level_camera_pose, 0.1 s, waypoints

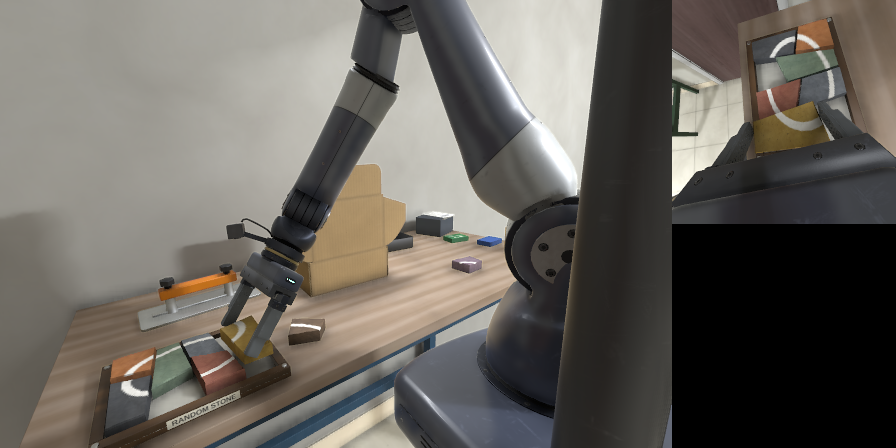R -162 260 434, -49 79 -37, -61 0 79, 94. Base. Camera 322, -1 21 98, 100 5 0
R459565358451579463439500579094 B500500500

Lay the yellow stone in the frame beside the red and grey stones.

R460565358451579463439500579085
